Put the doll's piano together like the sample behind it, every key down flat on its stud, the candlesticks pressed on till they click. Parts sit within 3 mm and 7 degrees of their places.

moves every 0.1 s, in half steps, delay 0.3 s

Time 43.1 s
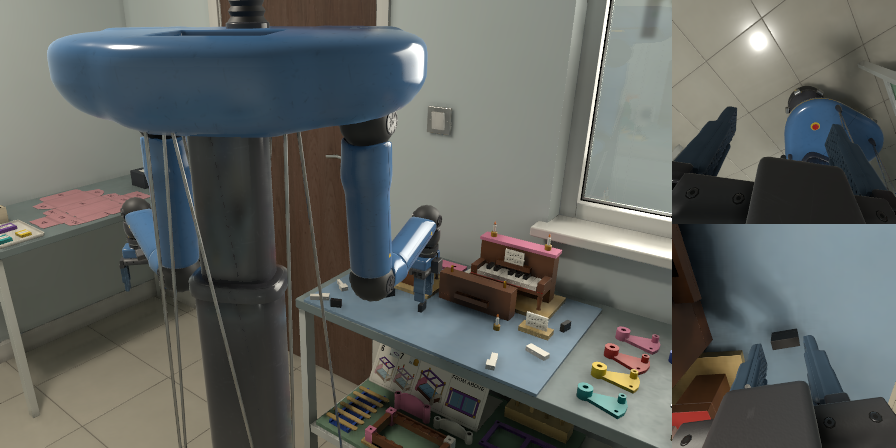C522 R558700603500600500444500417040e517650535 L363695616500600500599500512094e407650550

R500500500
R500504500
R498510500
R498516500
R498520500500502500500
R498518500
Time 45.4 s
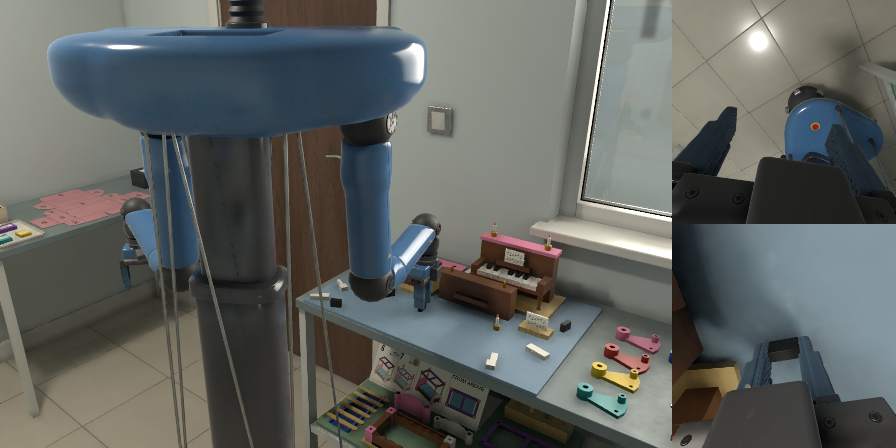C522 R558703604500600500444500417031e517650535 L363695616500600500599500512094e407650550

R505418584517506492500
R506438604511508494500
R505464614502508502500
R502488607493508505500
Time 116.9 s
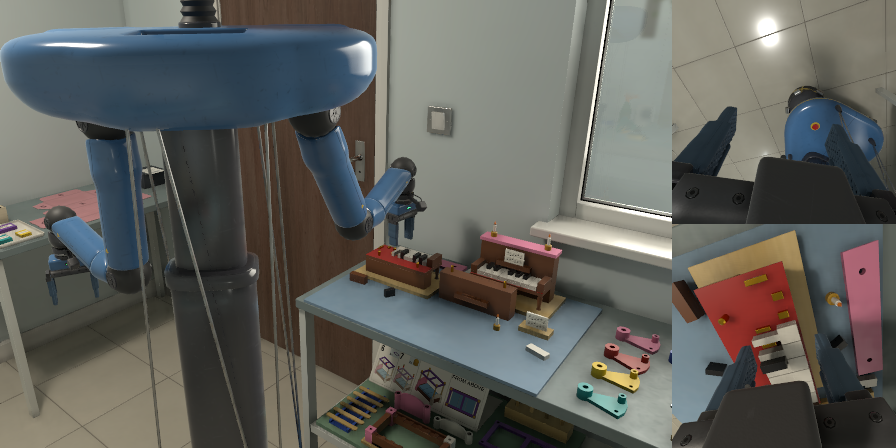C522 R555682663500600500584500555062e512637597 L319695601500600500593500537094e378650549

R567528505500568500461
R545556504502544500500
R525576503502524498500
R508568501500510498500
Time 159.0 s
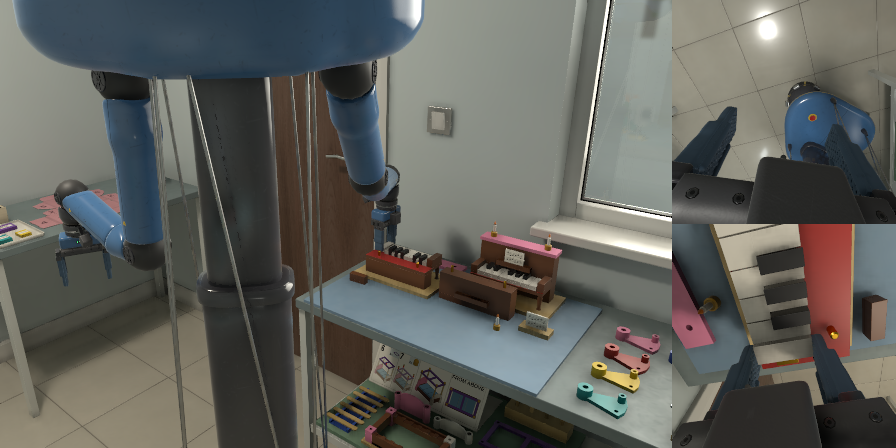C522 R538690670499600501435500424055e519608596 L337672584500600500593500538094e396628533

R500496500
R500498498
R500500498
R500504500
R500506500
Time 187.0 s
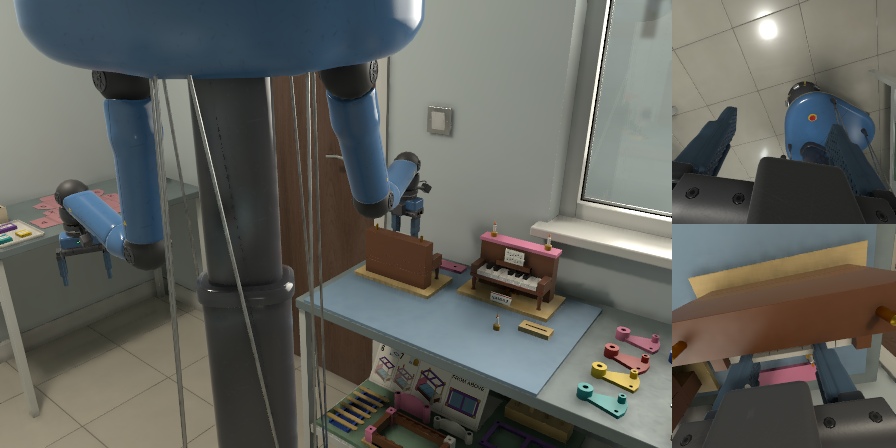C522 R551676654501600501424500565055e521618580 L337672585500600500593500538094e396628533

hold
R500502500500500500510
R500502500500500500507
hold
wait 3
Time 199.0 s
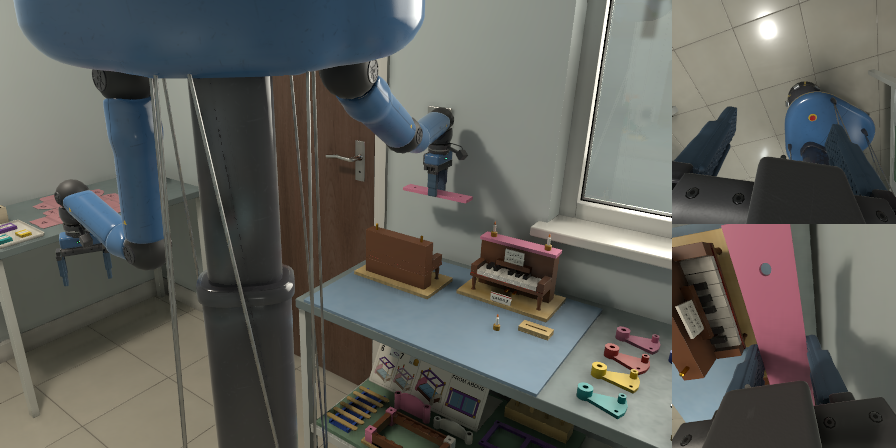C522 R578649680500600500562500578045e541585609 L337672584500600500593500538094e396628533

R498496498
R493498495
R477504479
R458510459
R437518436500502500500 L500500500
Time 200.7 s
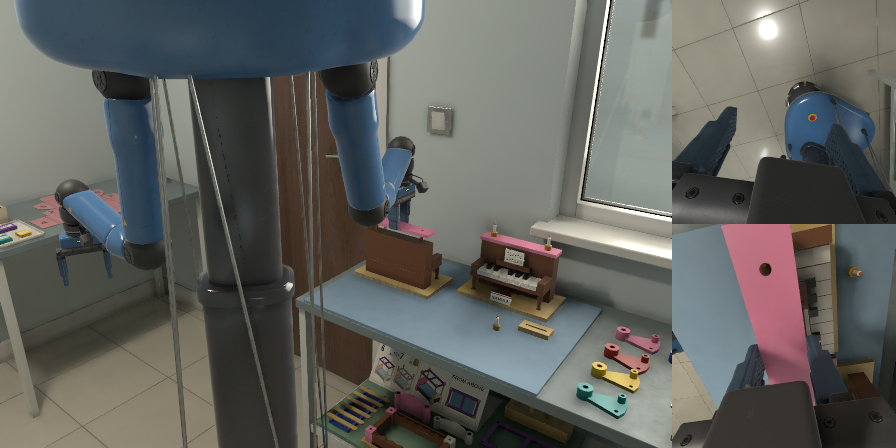C522 R545663647499600500564501576045e518621574 L337672585500600500593500538094e396628533

R500500500
hold
hold
hold
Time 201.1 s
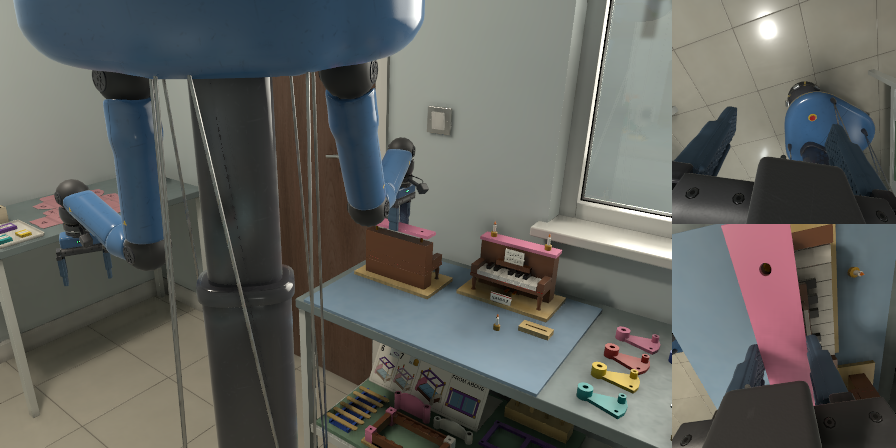C522 R545664647499600500564500576045e518621574 L337672585500600500593500538094e396628533

R500500500
R498502500
R498506500
R500510500
R500512500
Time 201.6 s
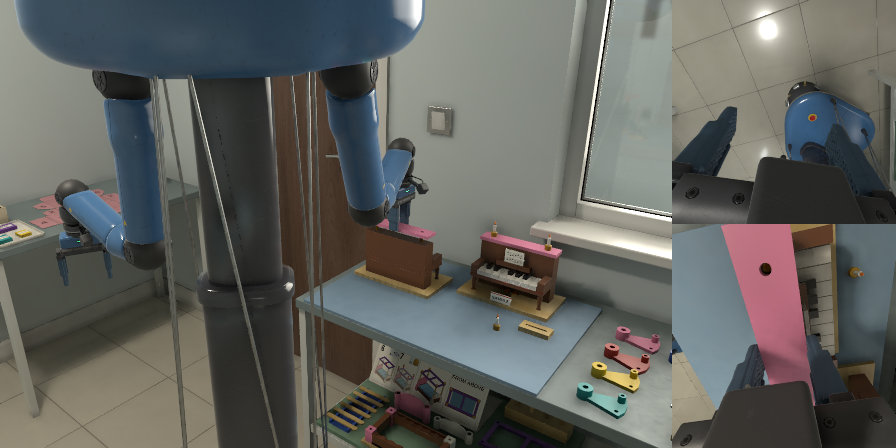C522 R545664647499600500564501576045e518621574 L337672585500600500593500538094e396628533

R500514500
R500514500
R500514500
R500510500
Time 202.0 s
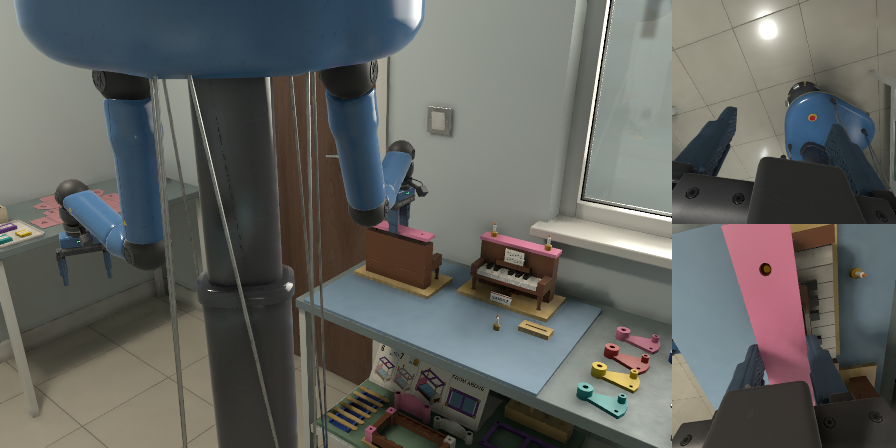C522 R545667647499600500564501576045e517621574 L337672585500600500593500538094e396628533

R500508500
hold
hold
hold
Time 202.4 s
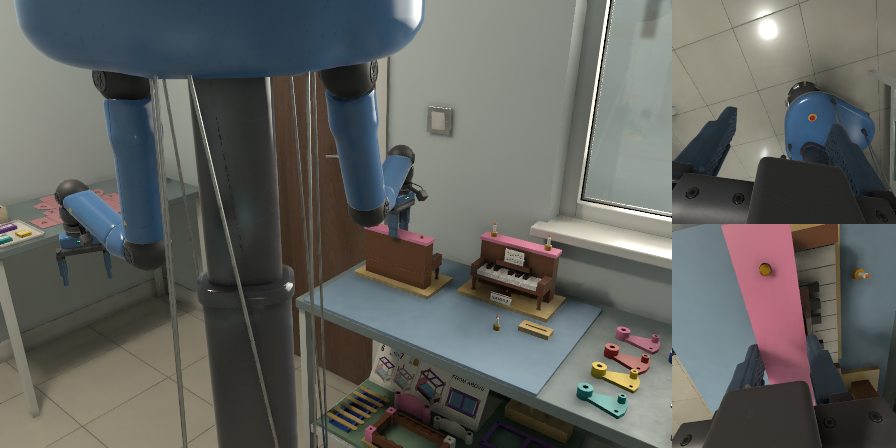C522 R545669648499600500564500576045e517621574 L337672585500600500593500538094e396628533

R500500498500502500510
R500500498500502500507
hold
hold
R500498500
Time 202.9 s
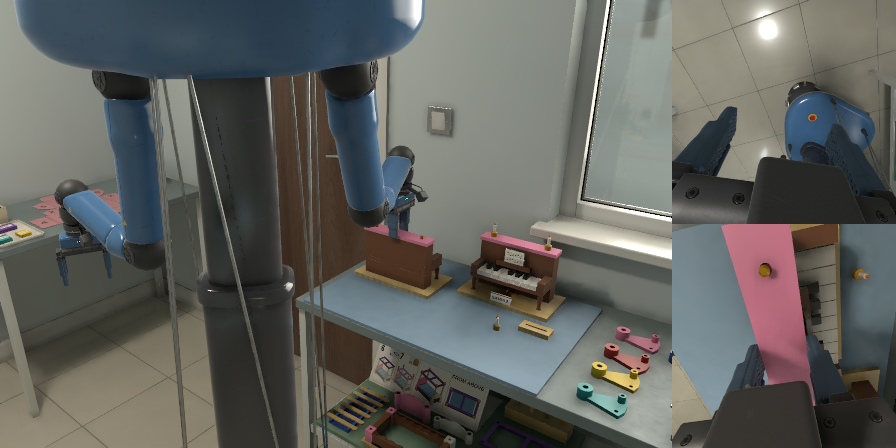C522 R545670647500600500565500576045e517621573 L337672585500600500593500538094e396628533

R500482502
R503464506
R509446519504506497500
R517438534506512497500
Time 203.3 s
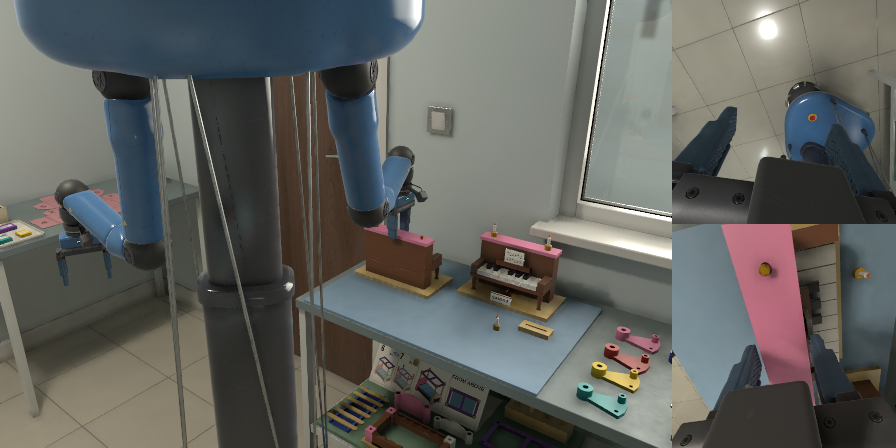C522 R545669647500600500565500576052e517621574 L337672585500600500593500538094e396628533

R525456553500520500500
R535480570494526503468
R541494585496530503500
R544498591500532500500
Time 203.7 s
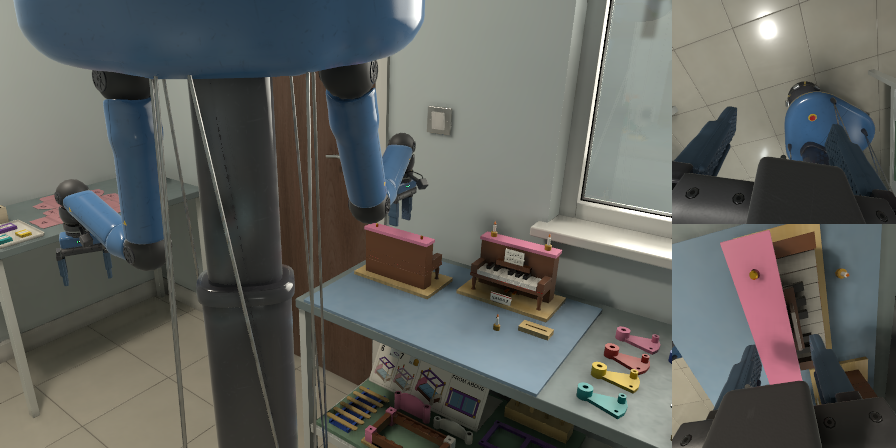C522 R548658653501600502570498572052e520617581 L337672585500600500593500538094e396628533

R539498580500530500500
R530498563502524500500
R520498542502514500500
R511498523502508500500
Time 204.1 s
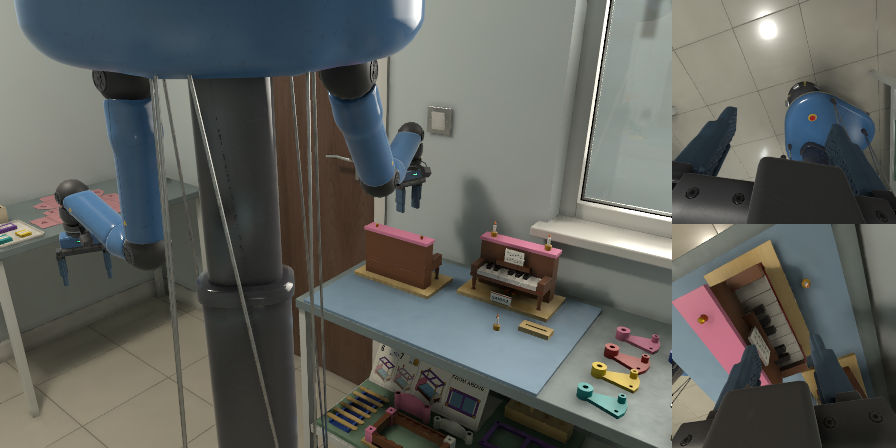C522 R557657671500600499584501554046e528603599 L337672585500600500593500538094e396628533

R505498509
R502500502
hold
hold
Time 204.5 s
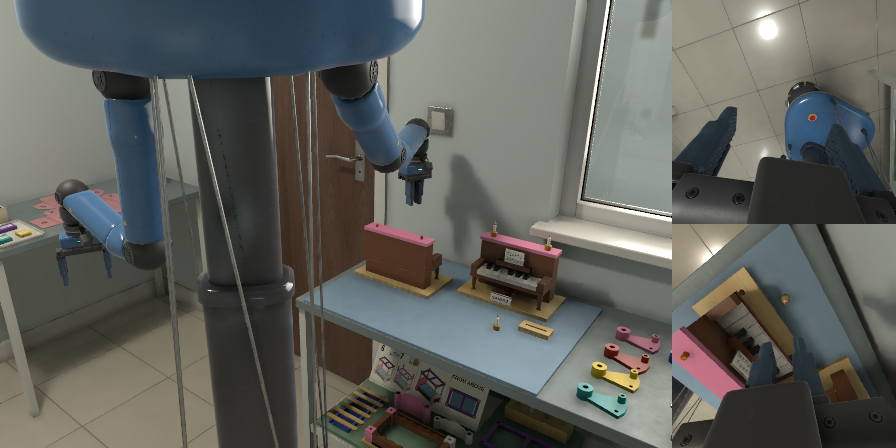C522 R561656679499600500589501545020e531596605 L337672585500600500593500538094e396628533

hold
R500506500 L500506500
R500518500e500518500 L500518500e500518500
R500532500e500536500 L500532500e500536500
R500542500e498544500 L500542500e500544500
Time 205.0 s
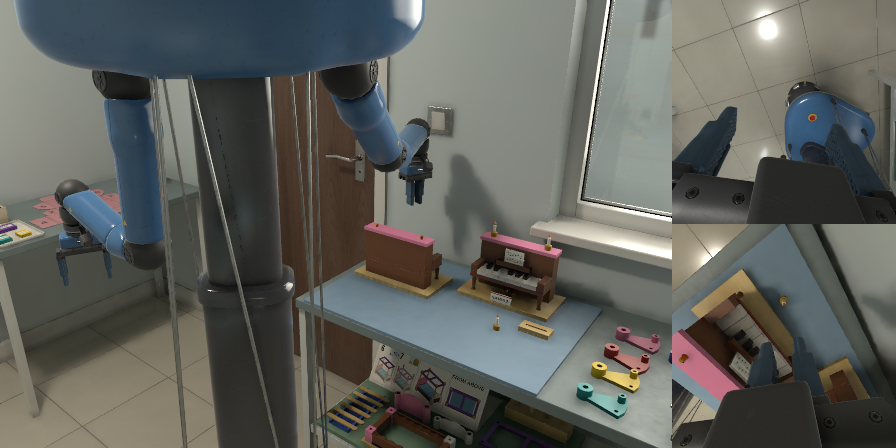C522 R561657679499600500589500545020e531596605 L337672585500600500593500538094e396628533

R500550500e500542500 L500548500e502542500
R500550500e500540500 L500548500e502542500
R500544500e500540500 L500546500e500540500
R500540500e500540500 L500542498e500540500
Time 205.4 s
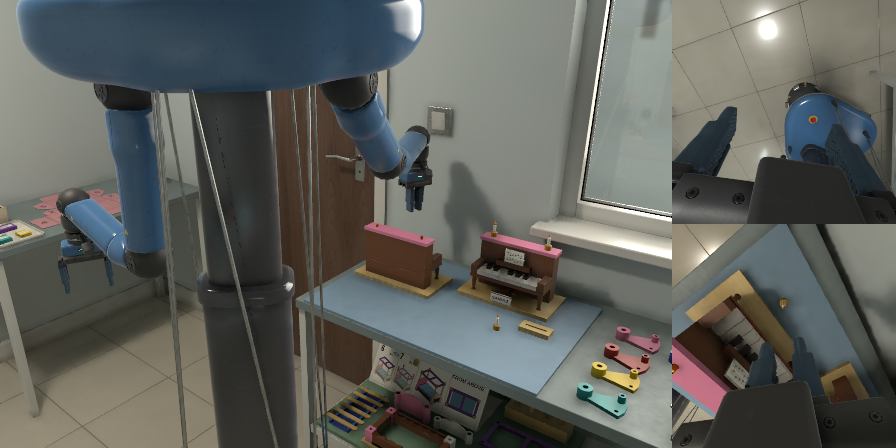C522 R561666679499600500589500545020e531604605 L337682585500600500593500538094e396636533

R500540500e498540500 L500540498e500540500
R500536500e498542500 L500536500e500540500
R500538500e500542500 L500540500e500540500
R500540500e500542500 L500540500e500540500
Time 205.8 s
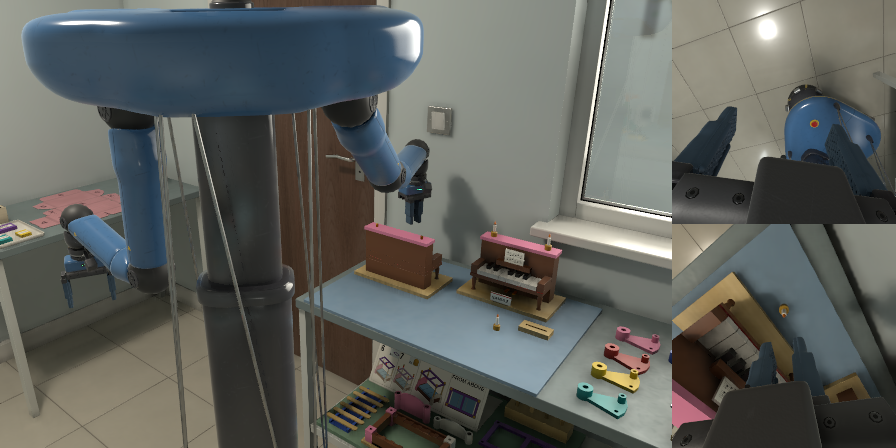C522 R561675679499600500589500545020e531613605 L337690585500600500593500538094e396645533

R500540500e500542500 L500540500e500540500
R500538500e500542500 L500538500e500540500
R500540500e500542500 L500538500e500540500
R500538498e500542500 L500538500e500542500
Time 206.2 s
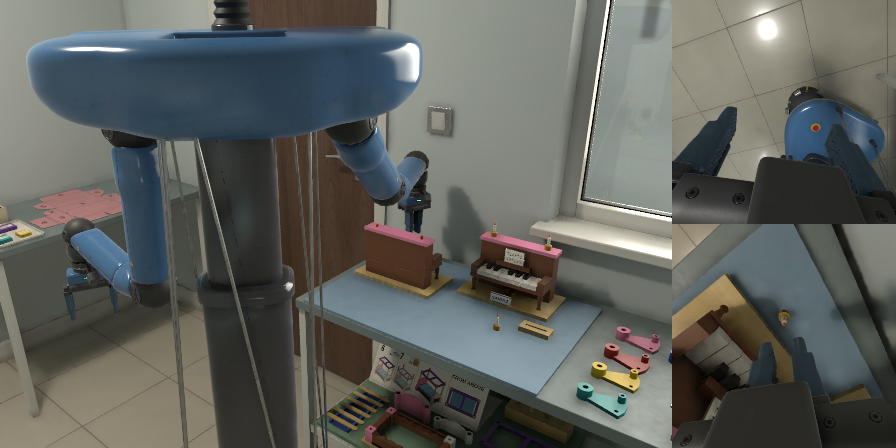C522 R561684679499600500589500545020e531622605 L337699585500600500593500538094e396654533

R500530500e500542500 L500532500e498540500
R500518500e500532500 L500518500e498532502
hold
hold
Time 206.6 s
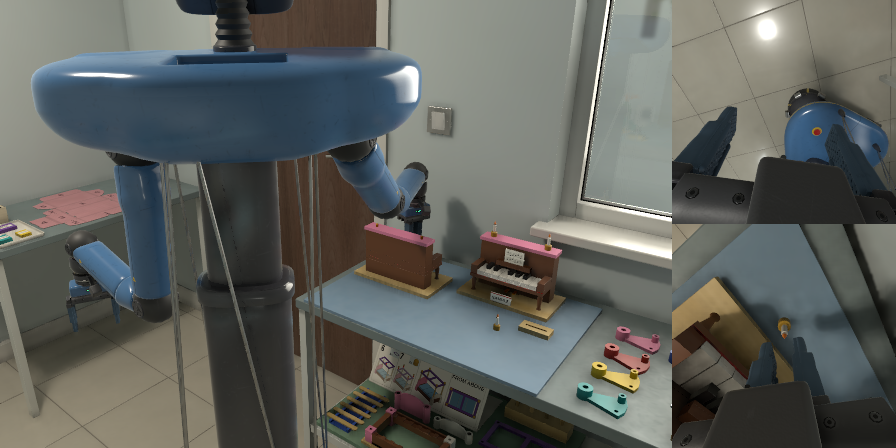C522 R561692679499600500589501545020e531631605 L337708585500600500593500538094e396663533

hold
L500502498
hold
R500504500
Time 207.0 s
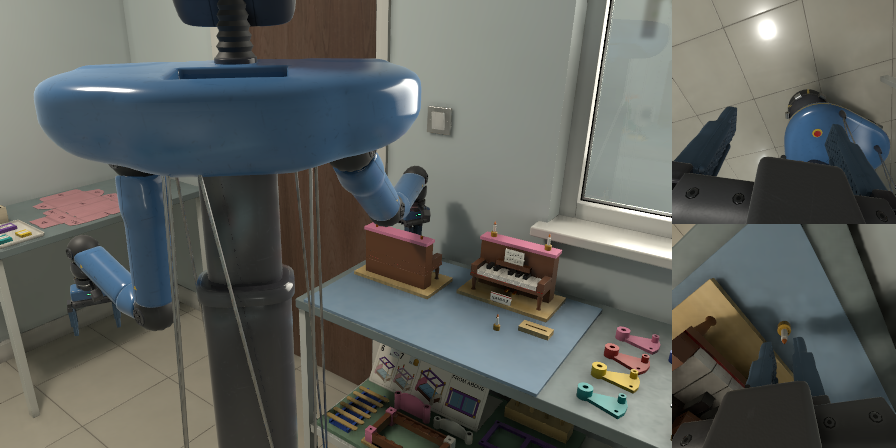C522 R561694679499600500589500545020e531633605 L337709585500600500593500538094e396665533

R500508500
R500514500
R500524500
R500534500
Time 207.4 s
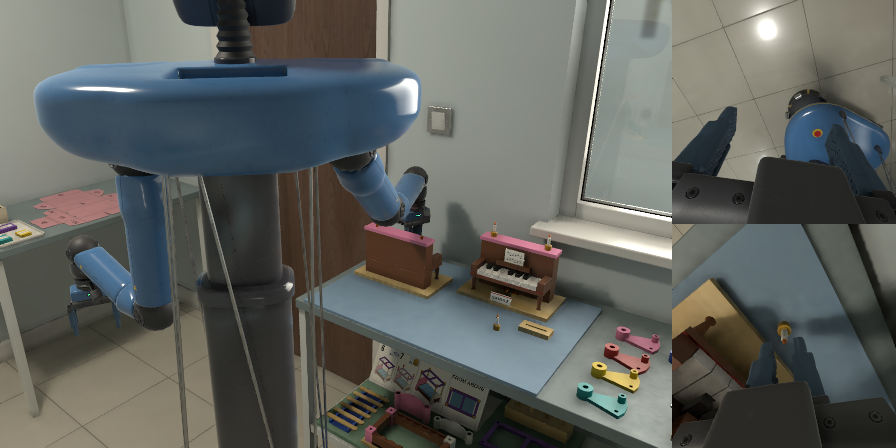C522 R561695679499600500589500545020e531633605 L337709585500600500593500538094e396665533

R500538500
R500534500
R500522500
R500514498 L500500500
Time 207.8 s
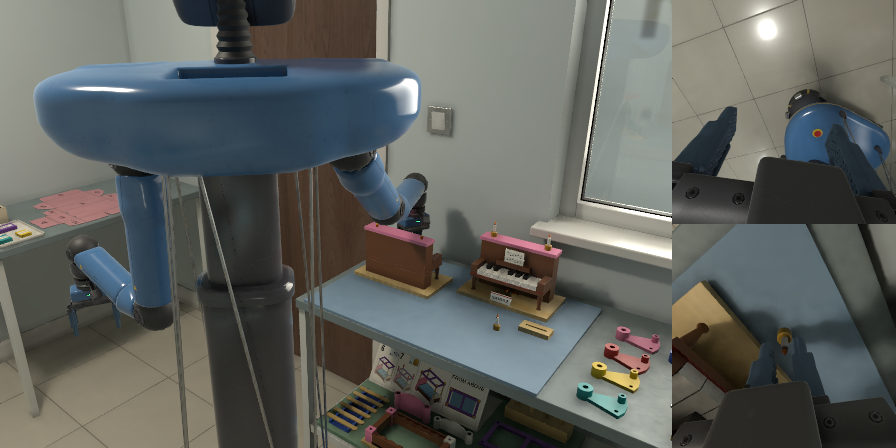C522 R561702679499600500589501545020e531632606 L337709585500600500593500538094e396665533

hold
hold
R500500500500502500480
hold
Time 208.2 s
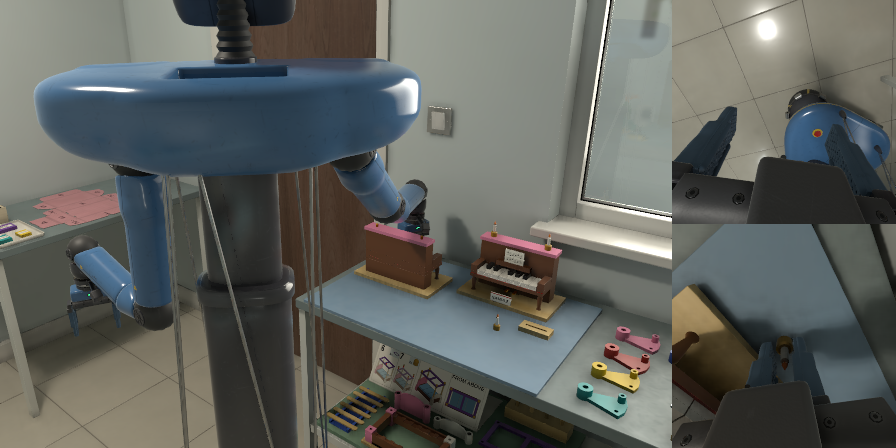C522 R561705679499600500589501545020e532632606 L337709585500600500593500538094e396665533

hold
hold
hold
hold
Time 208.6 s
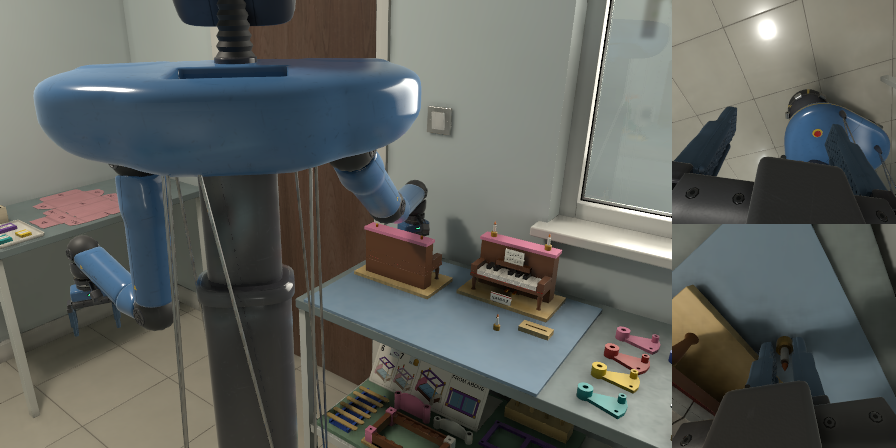C522 R561705679499600500590500544007e532632607 L337709585500600500593500538094e396665533

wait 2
R500498500 L500498500
R500492500e500492500 L500492500e500492500
R500480500e500480500 L500480500e500480500
R500468500e500468500 L500470500e500468500
R500460500e500462500 L500460498e500462500
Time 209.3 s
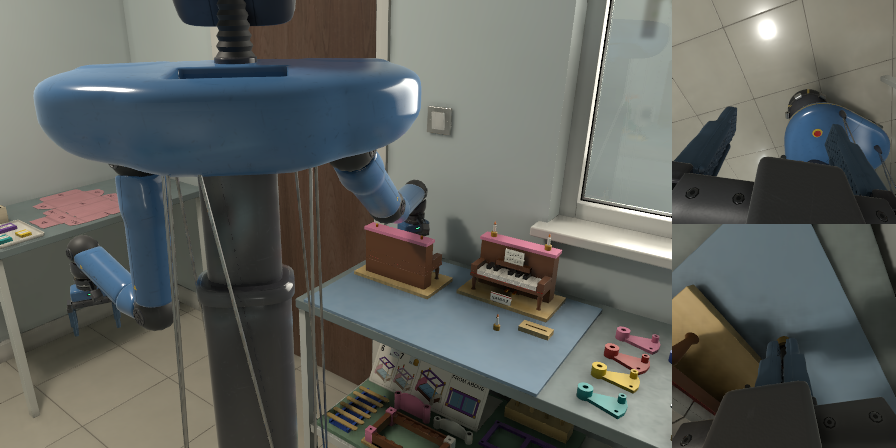C522 R561704679499600500590501544007e532631607 L337708585500600500593500538094e396665533

R500452500e498462498 L500450498e498460500
R500452498e498464498 L500452500e498460500
R500458498e498462498 L500458500e500460500
R500460500e500460500 L500462500e500460500
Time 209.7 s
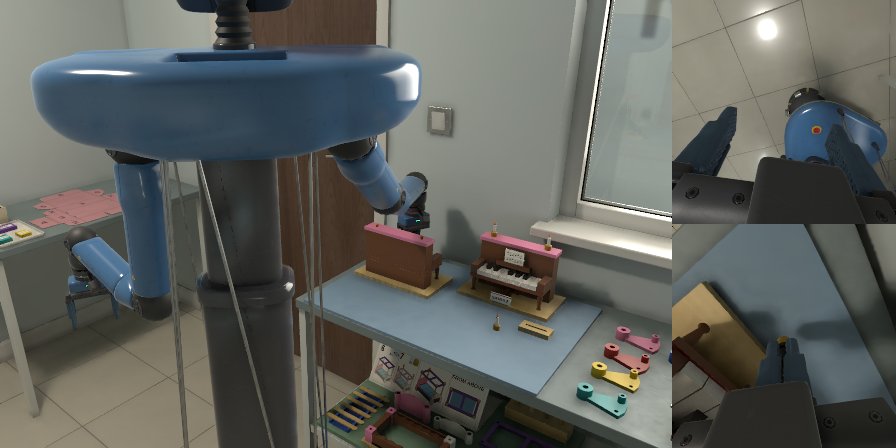C522 R561696679499600500590500544007e531623606 L337700584500600500593500538094e396657533

R500458500e500460500 L500460500e500460500
R500458500e500460500 L500458500e500460500
R500462500e500460500 L500462500e500460500
R500460500e500460500 L500462500e500460500
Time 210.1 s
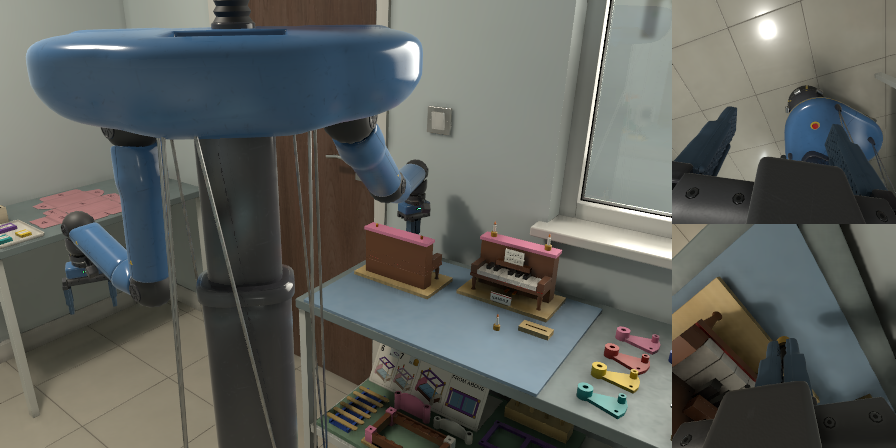C522 R561685679499600500590500544007e531615606 L337689585500600500593500538094e396648533

R500460498e500460500 L500460500e500460500
R500460498e500460500 L500458500e500460500
R500460500e500460500 L500460500e500460500
R500462500e500460500 L500462500e500460500
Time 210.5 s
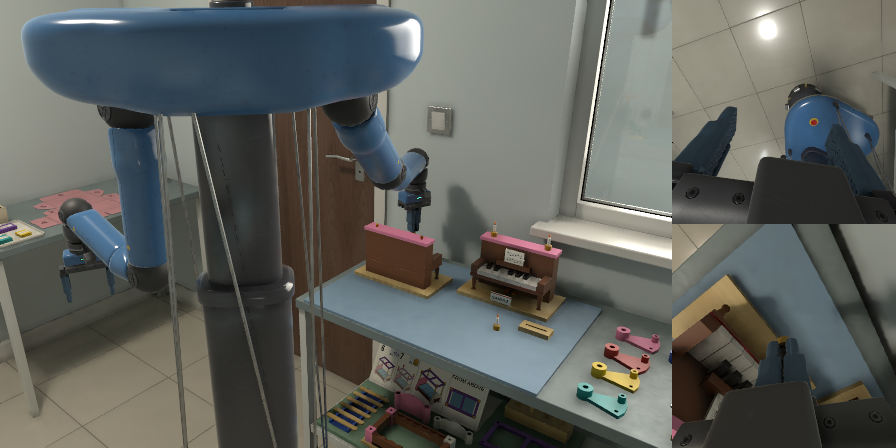C522 R561677679499600500590500544007e531606606 L337682585500600500593500538094e396639533

R500462500e500460500 L500462500e500460500
R500460500e500460500 L500460498e500460500
R500460500e500460500 L500460498e500460500
R500462500e500460500 L500464500e500460500
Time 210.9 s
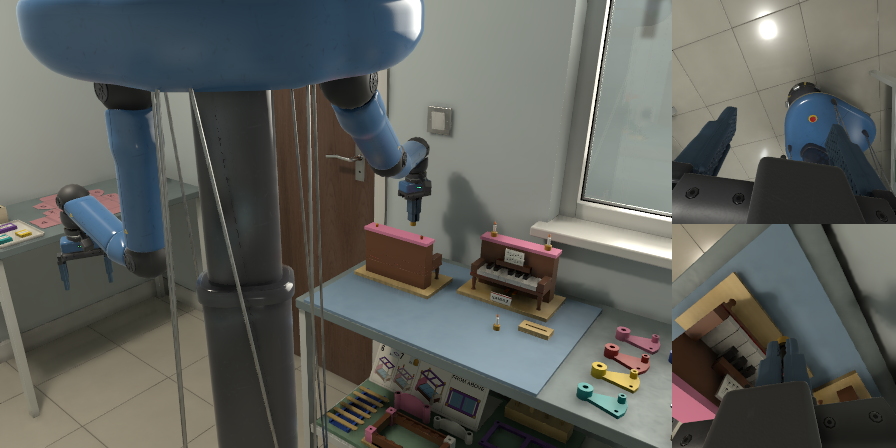C522 R561669679499600500590500544007e531597606 L337673585500600500593500538094e396630533

R500470500e500458502 L500472500e502460498
R500482500e500468502 L500482500e502470498
hold
hold
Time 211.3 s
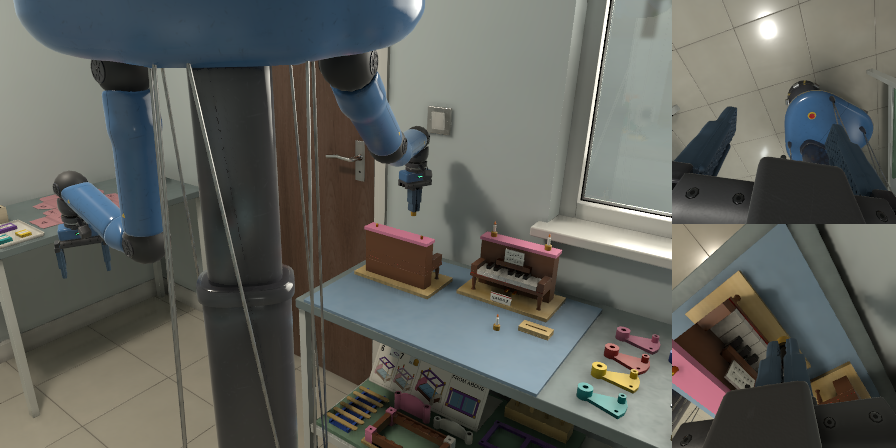C522 R561661679499600500590501544007e532588607 L337665585500600500593500538094e396622533

hold
hold
hold
R487496490500494500500
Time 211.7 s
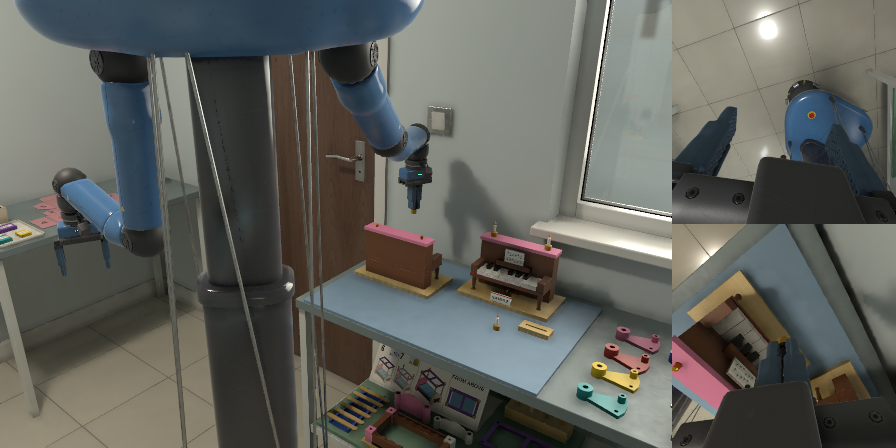C522 R561660679499600500590500544007e532586607 L337665585500600500593500538094e396620533

R467494478500488500500
R443492463500478500500
R423488450500470500500
R405490440500464500500
R399494435498462500500
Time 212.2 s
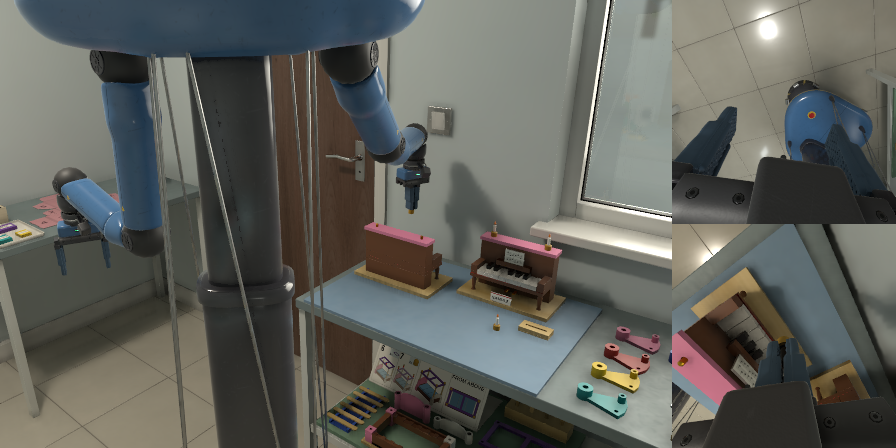C522 R556660676500600500587500550007e527595600 L337665585500600500593500538094e396620533

R416500444498468500500
R443504463500478500500
R469508482500488502500
R489512493
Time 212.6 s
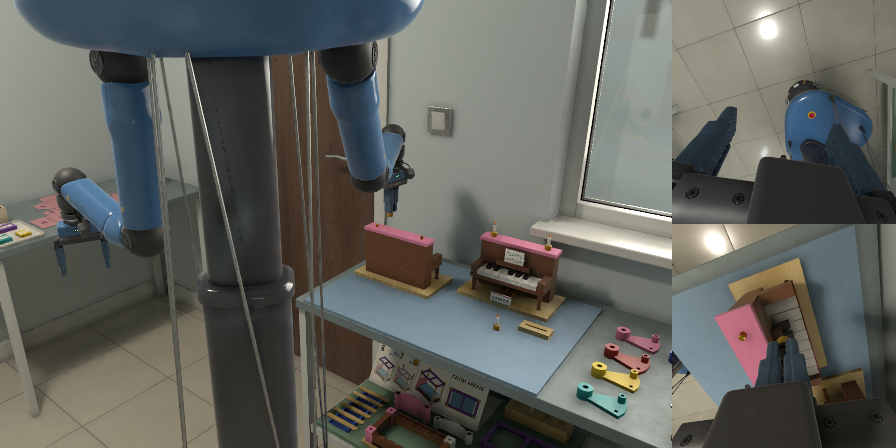C522 R536658664500600500570500571007e515608585 L337665585500600500593500538094e396620533

R500510500
hold
R500500500
hold
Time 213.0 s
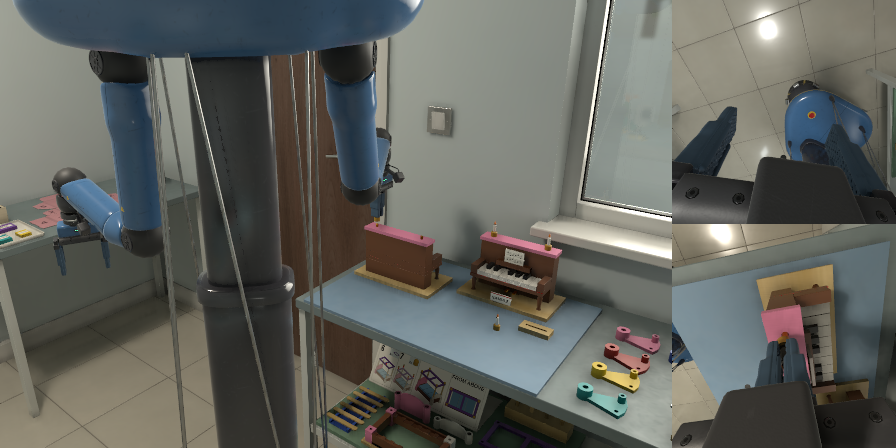C522 R530660660499600500565500576007e514610582 L337665585500600500593500538094e396620533

R500500500
hold
hold
R500500500
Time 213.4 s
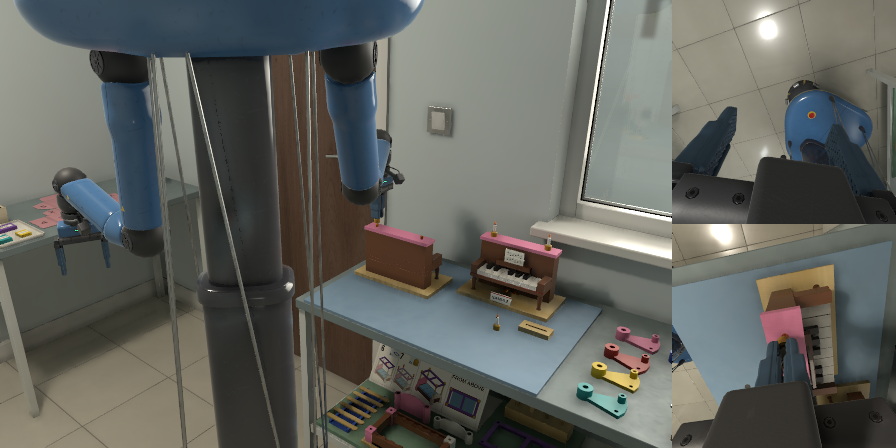C522 R530660660499600500565500576007e514610582 L337665585500600500593500538094e396620533

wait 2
R500502498
R500504500
R500506500
R500508500
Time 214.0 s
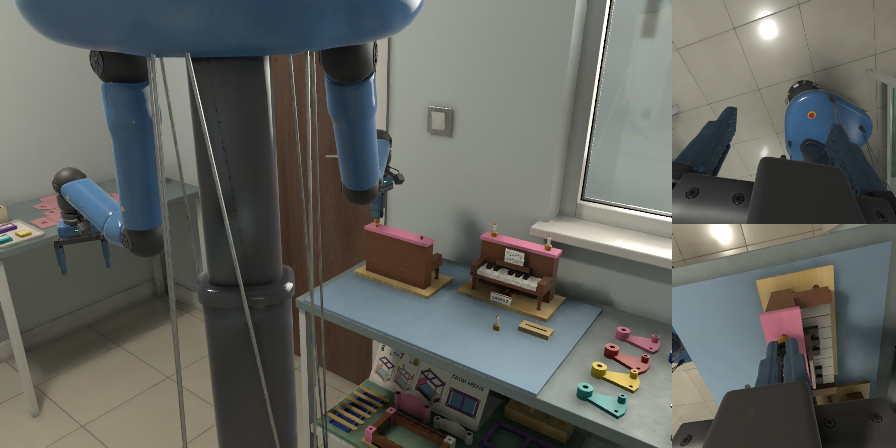C522 R530661660499600500565500576007e514610582 L337665585500600500593500538094e396620533

R500510498
R500512498
R500512500
R500514500
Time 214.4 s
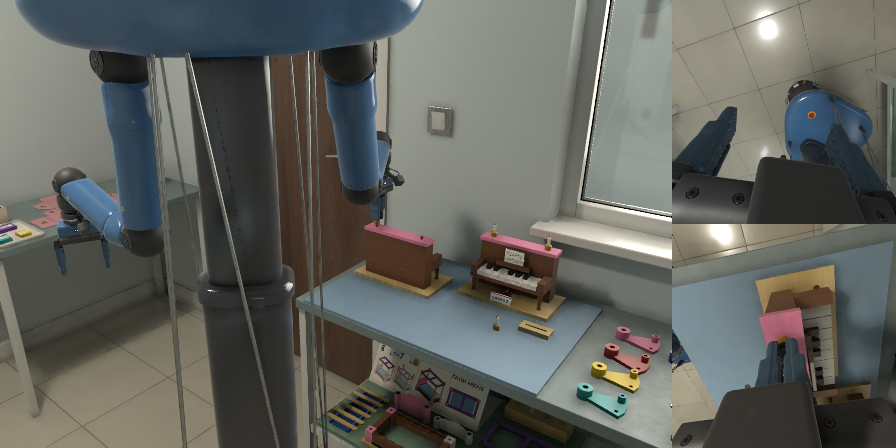C522 R530662660500600500565500576007e514610582 L337665585500600500593500538094e396620533

R500516498498500500500
R500516498
hold
hold
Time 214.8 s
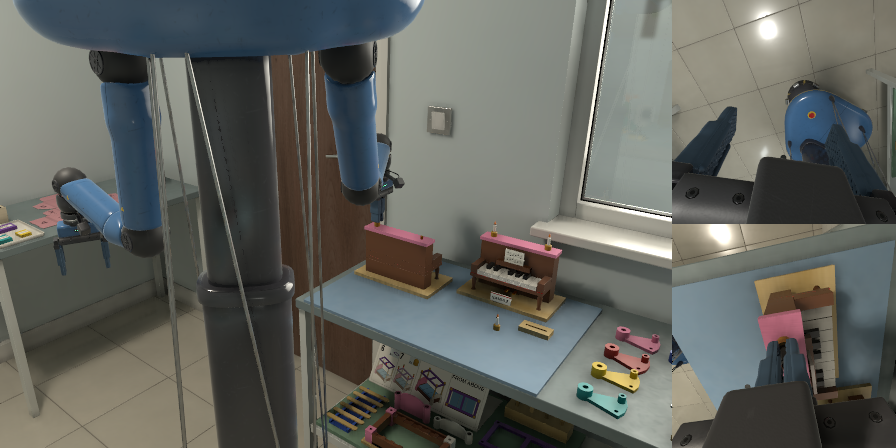C522 R530664660500600500565500576007e514610582 L337665584500600500593500538094e396620533

hold
R500508498
R500502498
R500498498
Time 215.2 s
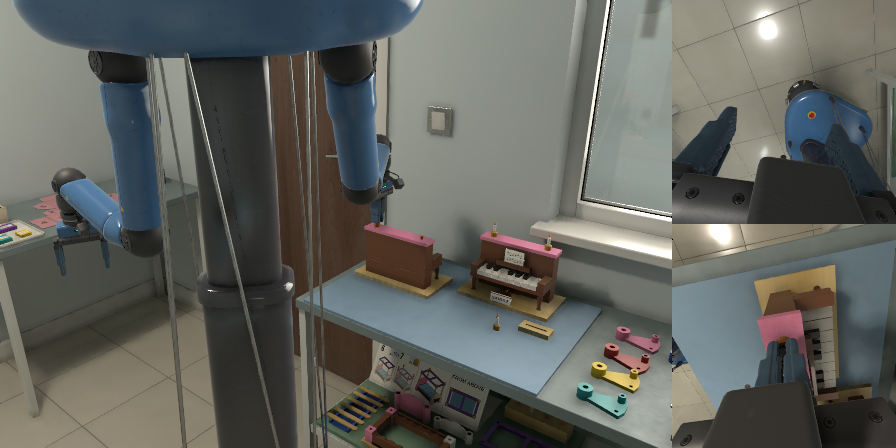C522 R530664660500600500565500576007e514610582 L337665584500600500593500538094e396620533

R500496498
hold
hold
R500498500500500500511
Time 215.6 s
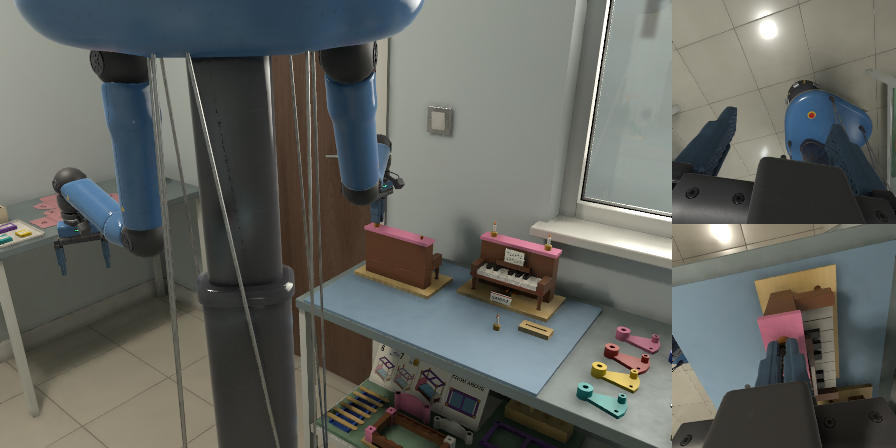C522 R530664660500600500565500576007e514610582 L337665585500600500593500538094e396620533

hold
R500484500
R500464500
R503448496500502500500
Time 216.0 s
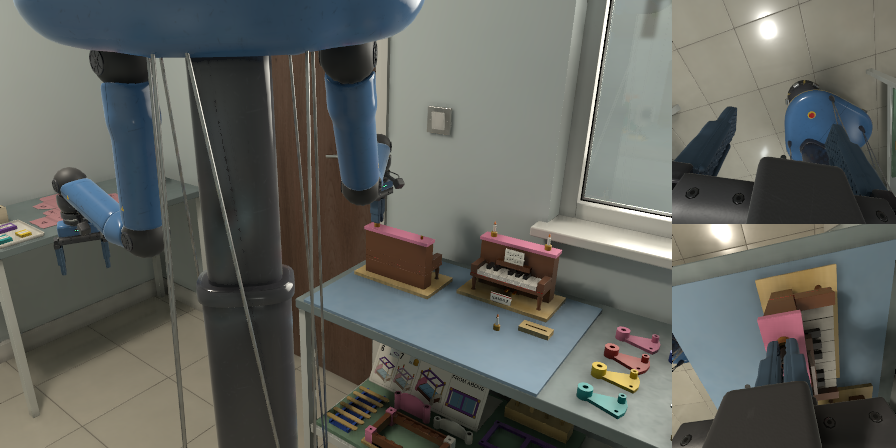C522 R530664660500600500565501576007e514610582 L337665585500600500593500538094e396620533

R510444487500506500500
R525462473502514500500
R537486459504520499500
R551498445506528499500
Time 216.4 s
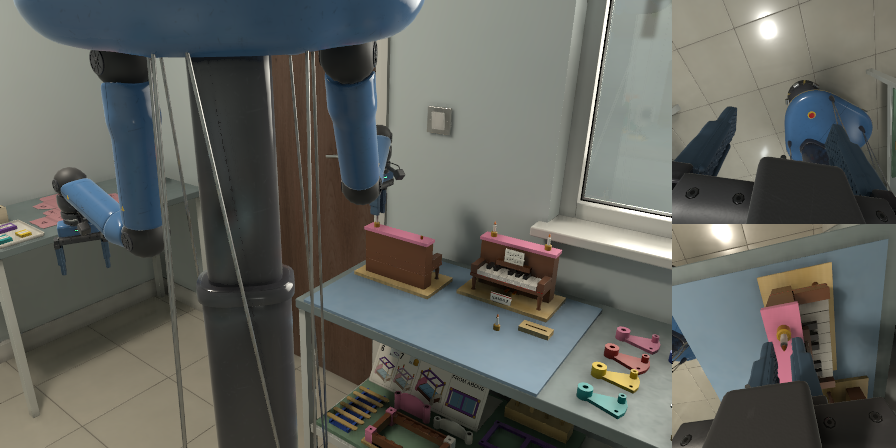C522 R531654659500600500566500575018e514610582 L337665585500600500593500538094e396620533

R566500431508536497503
R578500415508544497500
R584500406506548497500
R588500404506548497500
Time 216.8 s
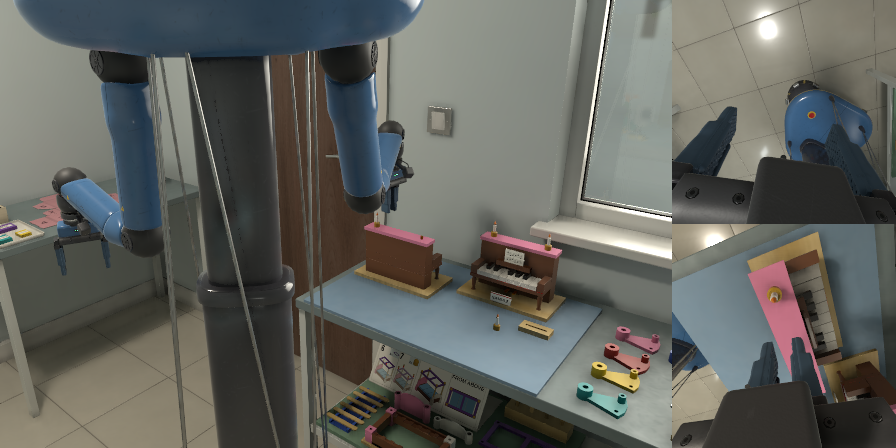C522 R542652647501600505581496559018e516614572 L337665585500600500593500538094e396620533

R590500401504548499500
R590500401502550500500
R590502401502550498500
R590502401500550498500
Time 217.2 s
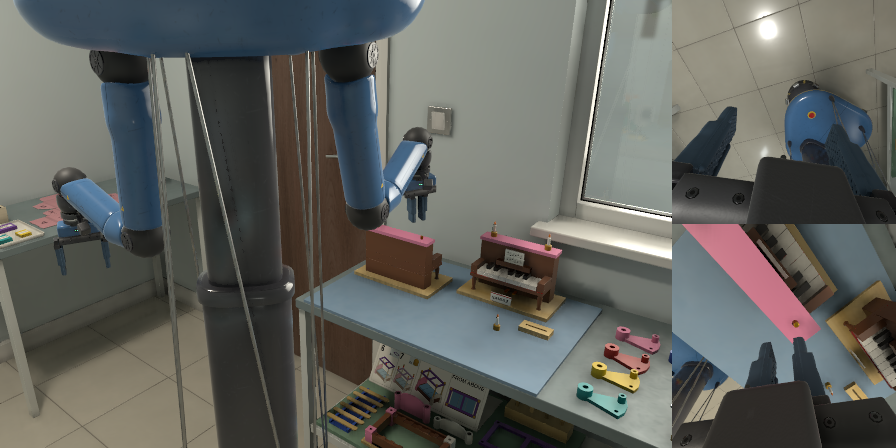C522 R561652626504600509596493526021e516618558 L337665585500600500593500538094e396620533

R590504399498550500500
R588522400493550507500
R584548400490548513500
R579572409492544513500
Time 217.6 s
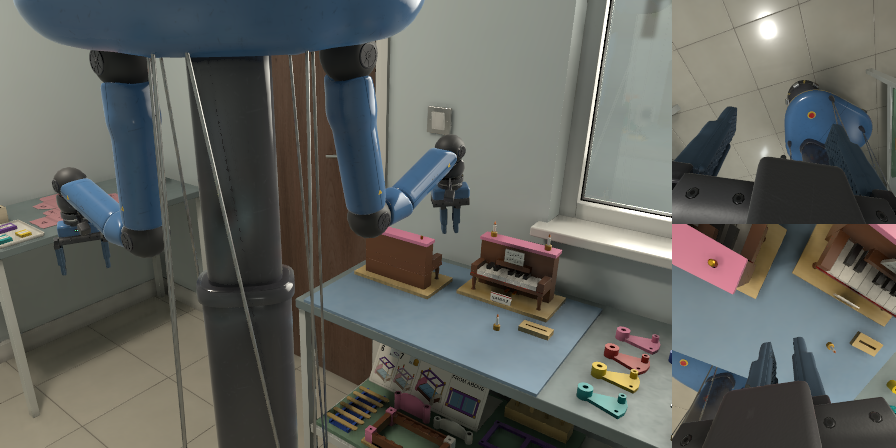C522 R582653601507600506598494483021e517619551 L337665585500600500593500538094e396620533

R570590422495538507500
R554598438496530503500
R542596454498524500500
R528594470500516498500
